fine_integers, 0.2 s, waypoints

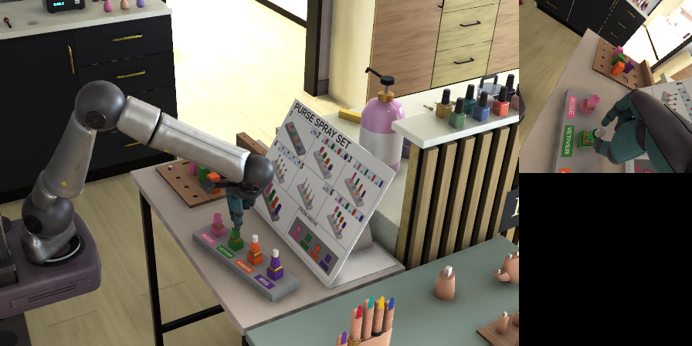R 470 -137 105, -1 3 -100, 19 98 3, 12, tips 15 28 124, 15 66 126, 6 45 70, -10 41 62, -22 40 56. Base. Camera -84 -1344 1033, 39 76 -51, 89 -45 1
47050,-13740,10503,-2996,-31097,-500,1174,1453,2834,12441,1483,6553,12566,615,4463,6957,-1010,4116,6187,-2166,4047,5559,0,0,0

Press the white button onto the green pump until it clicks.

47068,-13700,10940,-2996,-31100,-500,1152,1468,2767,12383,1427,6475,12581,584,4504,7122,-1016,4126,6339,-2161,4046,5711,-8,6,-1
